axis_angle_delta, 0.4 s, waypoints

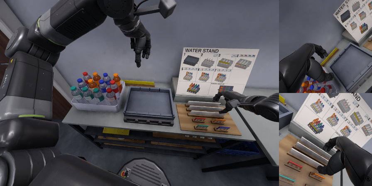R 512 -279 151, 13 4 -99, 97 22 14, 56, tips 15 11 124, 24 80 126, 6 84 125, -10 40 66, -22 39 60. L 438 133 393, 0 0 -100, -100 7 0, 56, tips 15 -11 124, 24 -80 126, 6 -83 125, -10 -40 66, -22 -39 60. Base. Head 19 45. Camera 94 25 587, 63 23 -74, 32 -95 -2

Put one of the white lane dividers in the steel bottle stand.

right position: 0.4 0.4 -5.7; rotation: -0.14 -0.83 -0.55 0.1; gripper: 2.4; thumb: 0.0 1.6 0.0; index: 0.0 -1.8 0.0; middle: 0.0 -1.9 0.0; ring: 0.0 0.0 0.0; little: 0.1 0.0 0.0
left position: -3.1 8.7 -5.1; rotation: 0.02 0.15 -0.99 3.7; gripper: 2.5; thumb: 0.0 -1.6 0.0; index: 0.0 1.4 0.0; middle: 0.0 1.9 0.0; ring: 0.0 0.0 0.0; little: 0.1 0.0 0.1
base: 0.0 0.0 0.0
head: -0.4 -0.4
